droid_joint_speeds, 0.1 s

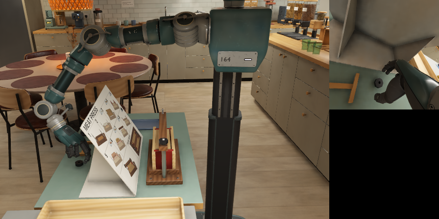R joints 50 85 -111 57 164 -67 -144, 236 -575 32, 0 0 -100, 23 97 0, 66, tips 15 5 125, 24 86 125, 6 86 126, -10 40 66, -22 39 59. Torso joints 808. Base. Camera 1105 -67 622, -91 -16 -38, -17 99 -2

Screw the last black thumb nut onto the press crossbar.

[-0.71, -0.16, 0.68, -0.20, 0.00, -0.02, -0.05, 0.51, 0.001, 0.024, 0.000, 0.000, -0.039, 0.000, 0.000, -0.036, 0.000, 0.000, 0.000, 0.000, 0.000, 0.000, 0.000, 0.000, 0.000, 0.000, 0.00]
